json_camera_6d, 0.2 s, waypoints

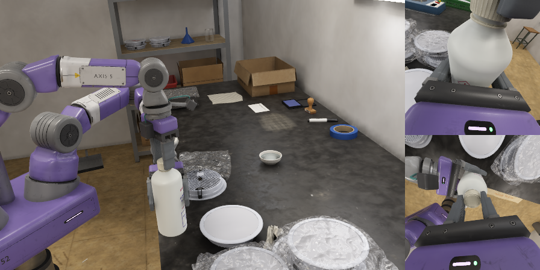R -97 65 968, 8 92 39, 60 27 -75, 38. L -86 174 998, 13 64 -75, -99 11 -8, 80. Camera 699, -8 -91 -40
{"right": {"position": [-0.097, 0.065, 0.968], "rotation": [0.793, -0.293, 0.534, 0.604, 0.268, -0.750], "gripper": 0.038}, "left": {"position": [-0.086, 0.174, 0.998], "rotation": [-0.038, -0.758, -0.652, -0.991, 0.115, -0.076], "gripper": 0.080}}

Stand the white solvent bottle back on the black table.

{"right": {"position": [-0.097, 0.065, 0.968], "rotation": [0.807, -0.287, 0.516, 0.585, 0.272, -0.764], "gripper": 0.064}, "left": {"position": [-0.086, 0.173, 0.998], "rotation": [-0.032, -0.762, -0.647, -0.987, 0.125, -0.098], "gripper": 0.074}}
